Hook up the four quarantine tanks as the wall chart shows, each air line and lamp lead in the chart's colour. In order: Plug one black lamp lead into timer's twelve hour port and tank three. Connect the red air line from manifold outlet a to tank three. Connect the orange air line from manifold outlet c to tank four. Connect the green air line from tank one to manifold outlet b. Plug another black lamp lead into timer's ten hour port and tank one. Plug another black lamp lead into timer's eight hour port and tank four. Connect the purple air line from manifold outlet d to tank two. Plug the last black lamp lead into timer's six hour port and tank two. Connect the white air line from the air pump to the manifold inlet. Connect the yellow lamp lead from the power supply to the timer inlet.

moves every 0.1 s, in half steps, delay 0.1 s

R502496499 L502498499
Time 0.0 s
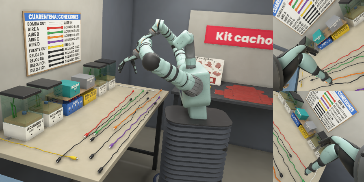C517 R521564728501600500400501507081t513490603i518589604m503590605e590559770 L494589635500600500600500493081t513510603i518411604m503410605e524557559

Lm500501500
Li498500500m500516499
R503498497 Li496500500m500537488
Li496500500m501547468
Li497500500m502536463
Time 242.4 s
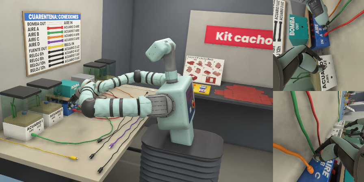C517 R419661644447574541455517412000t511530605i514545606m505538555e512608683 L408644606449582475544500410009t513476604i513445605m505464562e455609523

Ri502489496
Rt502513496i502488496
Rt502514496i502487495m500500499
Rt502516495i502485494
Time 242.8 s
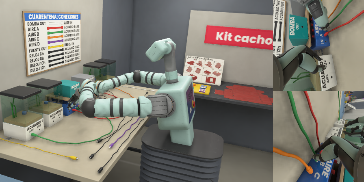C517 R418661644448574541455517412000t511529605i514545606m505538555e512608683 L408644606449582475544500410009t513476604i513445605m505464562e455609524

Rt503518494i503483493
R501498504t503519493i502482492m500500499
R503500505
R499498504i501482492
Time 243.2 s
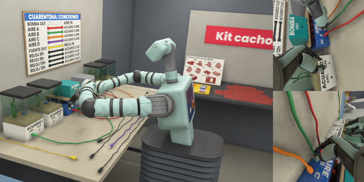C517 R418661645448574542455517413000t512530605i515544606m505538553e512608683 L408644606449582475544500410009t513476604i513445605m505464562e455609524

R495498503t503519493
R493498504
R492498506
R492496506
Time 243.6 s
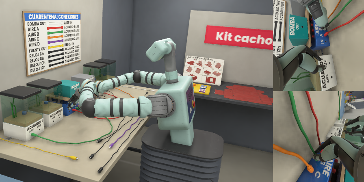C517 R417661645448575541455517412000t511530605i514544606m505538553e512608682 L408644606449582475544500410009t513476604i513445605m505464562e455609524

R492496506
R490498508
R488500507
R485500508
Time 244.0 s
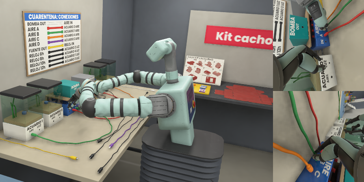C517 R417661645448575541455517412000t511530605i514544606m505538553e511608682 L408644606449582475544500410009t513476604i513445605m505464562e455609524

R488500507
R489498510
hold
R489500510
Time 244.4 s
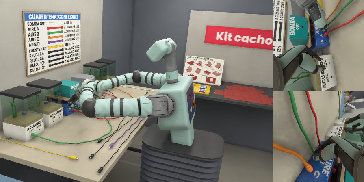C517 R416661646448575541455517412000t512529605i515544606m505538553e511609681 L408644605449582475544500410009t513476604i513445605m505464562e455609524

hold
hold
R494500509t502518494i502485494 L499500496
R500500506t501509497i500495498m500499504 L499500487500498500500
R505500505t501499499i499506500m500500505 L497498479501494498500
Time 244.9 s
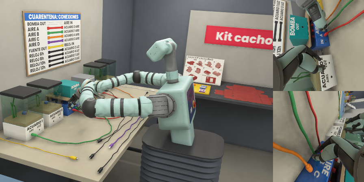C517 R416661646448575541455517412000t512529605i514544606m505538553e511609681 L408644605449582475544500410009t513476604i513445605m505464562e455609522

R508498502t501495499i498510499m500498507 L496496468501492498500
R510488501t502494499i499510499m500500506 L498496454502490499500
R515474500i499509499m500500502 L499496444503488497500
R528460510500502500500t500498500i499503500m500500502 L499496434501486496500e506490454
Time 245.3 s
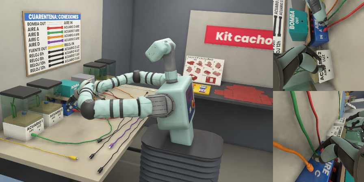C517 R417660646448574542455517413007t513525604i513553605m505536561e512607683 L407644597452583473550500413009t513476604i513445605m505464562e456608515

R539450525498508499500m500500501 L496496429501484496500
R546452543495518497500i500499501 L496496429503484495500
R552462560493528494500 L496498429503484495500
R550472567493534496500i500499500 L494498428503484497500
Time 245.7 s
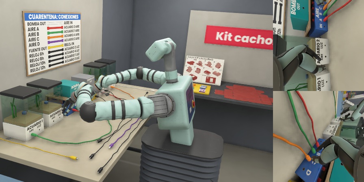C517 R426650653453576545446516417010t512524604i513555605m506536562e521600692 L406644581458585469559500419009t513476604i513445605m505464562e458606502

R548480569491536495500e541476532 L493500426503482497500
R548486569491538495500 L495500426503482495500
R548488569491538495500 L494500428502484494500
R547490571490536497500 L494500428503484497500
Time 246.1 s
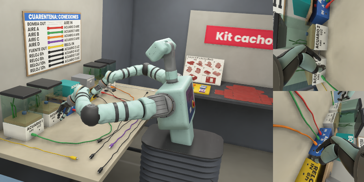C517 R437647669468580550426512434009t512524604i513554605m506536562e531596699 L404645564465588467569500428009t513476604i513445605m505464562e462604491

R547492571490536497500 L494500428503484497500
R545494570490536497500 L495500426503484497500
R545496572490536497500 L495502426503482497500
R545496570492536500500 L495502426503482497500
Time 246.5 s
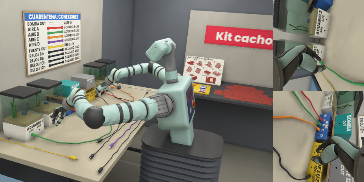C517 R447646685483585551411509456009t512524604i513554605m506536562e542594704 L403646548471589465578500437009t513476604i513445605m505464562e468602481

R545498570491536502500 L494502428503484497500
R547500573491536502500 L496504431505486497500
R547502573491536502500 L497504435504486499500
R545502570491536502500 L496504439502486499500
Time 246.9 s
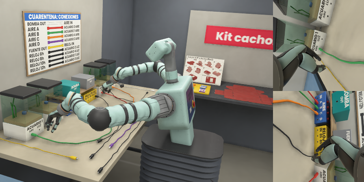C517 R458646701496588547402505482009t512524604i513554605m506536562e553592707 L402647532478591465585500447009t513476604i513445605m505464562e474600473

R545504570491534502500e531492506 L496504445502486499500
R543506565493532502500e528488503 L496504451502488499500e514486487
R538506558495530505500e524496502 L497504458502490499500e511488490
R534504551495526505500 L499500465502492499500
